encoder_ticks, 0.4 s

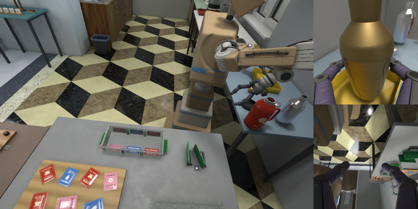R joints 128 36 -127 135 -67 51 -100, 143 -292 989, -64 -10 -76, 15 -99 0, 67, tips 0 -42 146, 0 42 146. L joints 19 33 -9 89 -50 3 122, 516 203 899, 62 -74 -27, -77 -64 1, 80, tips 0 52 146, 0 -45 146. Torso joints 483. Base. Camera -146 -1025 1552, -14 69 -71, 97 25 6
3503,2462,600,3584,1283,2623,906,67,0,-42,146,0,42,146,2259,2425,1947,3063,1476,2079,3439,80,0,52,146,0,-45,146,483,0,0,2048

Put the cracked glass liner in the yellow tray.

3503,2463,600,3586,1284,2623,907,68,0,-42,146,0,42,146,2238,2440,1961,3078,1472,2090,3445,118,0,73,146,0,-71,146,483,0,0,2048
